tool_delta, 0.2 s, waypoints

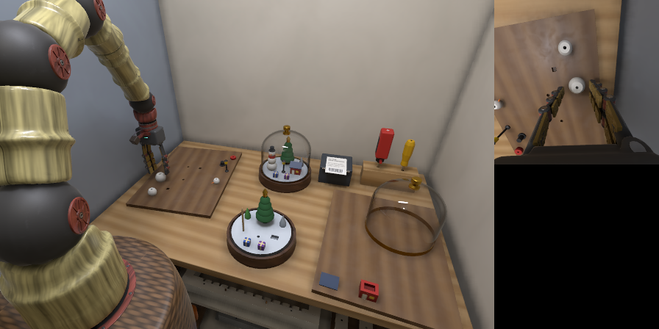R -372 595 918, 0 100 -1, -94 0 34, 55. Base. Camera 668, -2 54 84, 100 3 0

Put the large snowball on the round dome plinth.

R500499517500500500500 B500500500
